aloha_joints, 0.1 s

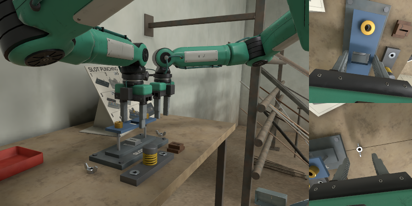R joints 61 31 -77 88 -115 86 -137, 617 -145 88, 1 1 -100, 21 -98 -1, 56. L joints 64 20 -83 89 65 -87 -10, 579 33 92, 1 0 -100, -98 -21 -1, 58. Torso joints 754. Base. Camera 41 507 274, 68 -72 -16, -73 -69 1
[1.119, 0.349, -1.449, 1.549, 1.136, -1.522, -0.172, 0.52, 1.068, 0.535, -1.339, 1.530, -2.003, 1.504, -2.394, 0.51, 0.754, 0.000, 0.000, 0.000]

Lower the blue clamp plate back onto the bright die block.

[1.105, 0.346, -1.456, 1.536, 1.123, -1.506, -0.177, 0.43, 1.067, 0.535, -1.339, 1.531, -2.003, 1.504, -2.392, 0.51, 0.755, 0.000, 0.000, 0.000]
